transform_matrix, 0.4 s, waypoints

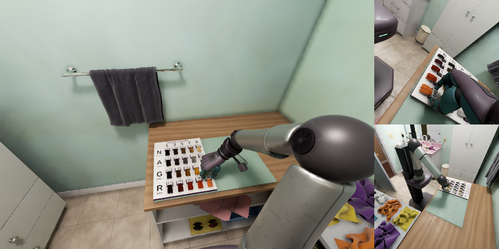R 407 19 40, 0 0 -100, -7 100 0, 10, tips 15 30 123, 15 66 124, 7 45 63, -10 43 56, -22 42 51. Base. Camera 28 147 638, 79 -6 -61, -7 -100 0
matrix: -0.998 -0.069 0.001 0.407 -0.069 0.998 -0.001 0.019 -0.001 -0.001 -1.000 0.040; gripper: 0.010; thumb: 0.015 0.030 0.123; index: 0.015 0.066 0.124; middle: 0.007 0.045 0.063; ring: -0.010 0.043 0.056; little: -0.022 0.042 0.051
base: 0.000 0.000 0.000

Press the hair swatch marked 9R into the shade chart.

matrix: -0.998 -0.069 0.001 0.420 -0.069 0.998 -0.001 0.004 -0.001 -0.001 -1.000 0.089; gripper: 0.027; thumb: 0.015 0.016 0.124; index: 0.015 0.076 0.125; middle: 0.007 0.044 0.069; ring: -0.010 0.041 0.060; little: -0.021 0.041 0.055
